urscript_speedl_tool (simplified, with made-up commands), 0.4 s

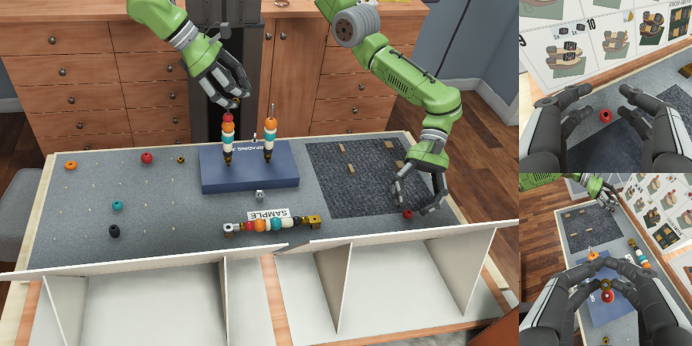R -12 507 733, 70 71 -13, -18 0 -98, 0, tips 18 -8 146, 18 5 146, -18 15 147, -18 -15 147. L 395 696 604, -29 57 -77, -93 0 36, 36, tips 18 26 147, 18 -26 146, -18 -26 146, -18 26 147. Base. Camera 757, 4 71 70, 100 -6 0

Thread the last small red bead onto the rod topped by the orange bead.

right: speedl(in_tool([-0.055, 0.003, 0.002, -0.01, -0.01, -0.02]), a=5)
right: rq_move(255)
right: set_thumb([0.000, 0.000, 0.000])
right: set_index([0.000, 0.000, 0.000])
right: set_middle([0.000, 0.000, 0.000])
right: set_ring([0.000, 0.000, 0.000])
left: speedl(in_tool([-0.044, 0.003, 0.030, 0.01, 0.00, -0.01]), a=5)
left: rq_move(216)
left: set_thumb([0.000, -0.012, 0.000])
left: set_index([0.000, 0.011, 0.000])
left: set_middle([0.000, 0.009, 0.000])
left: set_ring([0.000, -0.011, 0.000])
set_base([0.000, 0.000, 0.000])
